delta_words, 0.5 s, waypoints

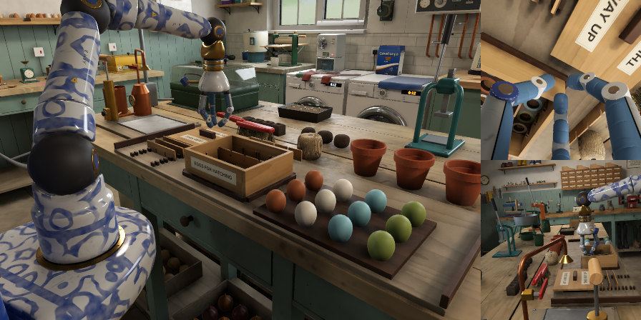R -80 265 989, -1 100 -2, 72 2 70, 18, tips 0 -17 147, 15 9 147, -14 8 146. Base. Camera 386, -1 36 93, 100 2 0

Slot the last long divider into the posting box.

R right 178 down 48 away 16 tipaway 1 tipright 1 close 1t500499500i500500500m500500500 B500500500
